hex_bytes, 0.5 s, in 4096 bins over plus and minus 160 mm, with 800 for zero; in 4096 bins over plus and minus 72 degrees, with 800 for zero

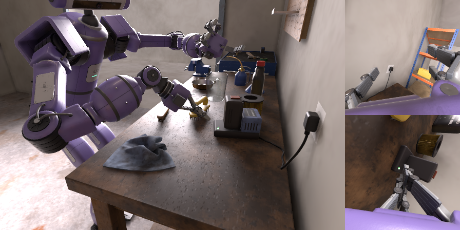R 110 327 716, 78 62 12, 60 -79 13, 0. L 204 67 816, 22 -26 -94, -87 -49 -6, 128. Camera 424, -1 42 91, 100 2 0

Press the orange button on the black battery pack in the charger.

8588619617C77DD84EFEF77D6D17E38F77FD684000
